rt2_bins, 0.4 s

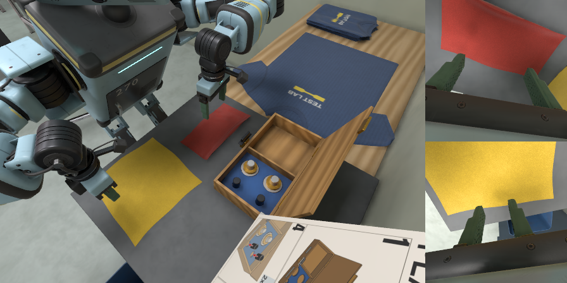R 367 -317 943, 2 1 -100, 100 -2 2, 36. L 395 78 958, 0 0 -100, 12 -99 0, 90. Base. Camera 718 -310 1464, -38 44 -81, 77 63 -2

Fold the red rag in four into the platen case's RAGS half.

0 123 112 130 127 129 128 171 124 123 131 128 128 106 46 128 128 128
